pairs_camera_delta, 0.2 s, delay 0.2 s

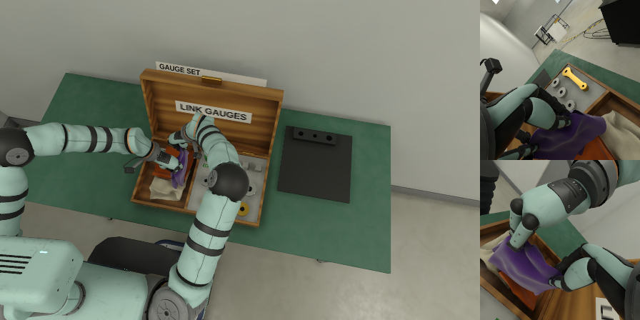R -215 -43 1016, 0 36 93, -98 -18 7, 0, tips 13 30 105, 19 42 105, 5 42 105. L -231 38 986, 0 37 93, -98 -18 7, 0, tips 12 -29 105, 18 -41 105, 4 -42 106. Base. Camera 1107, 0 -36 -93

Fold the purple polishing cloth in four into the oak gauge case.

R: position x=+14 y=+12 z=+27 rotation rx=+0.0 ry=+0.1 rz=+0.3 thumb thumb_x=+3 thumb_y=+24 thumb_z=-10 index index_x=-3 index_y=-15 index_z=-7 middle middle_x=-1 middle_y=-8 middle_z=-4 | L: position x=+14 y=+12 z=+27 rotation rx=+0.1 ry=+0.2 rz=-0.1 grip=+1 thumb thumb_x=+3 thumb_y=-25 thumb_z=-10 index index_x=-3 index_y=+16 index_z=-8 middle middle_x=+1 middle_y=+8 middle_z=-5
